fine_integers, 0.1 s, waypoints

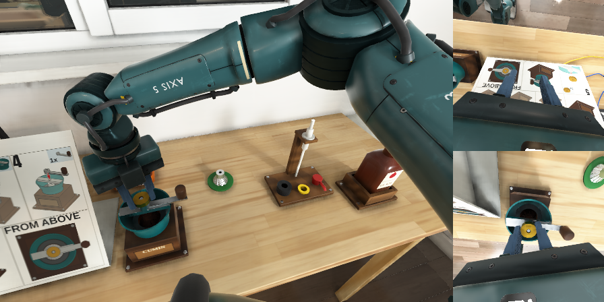R 391 121 154, -1 0 -100, 46 -89 0, 29. L 283 387 209, 0 0 -100, 0 100 0, 48. Base. Head -8 41. Camera 113 -11 499, 75 -10 -66, -14 -99 0
39131,12138,15380,30504,7416,-105,2889,28261,38682,20882,0,31389,17,4797,0,0,0,-1371,7150

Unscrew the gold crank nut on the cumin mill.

39122,12021,15386,24694,19474,4,0,28280,38615,20947,-1,31418,-2,4797,-37,-27,3,-1371,7150
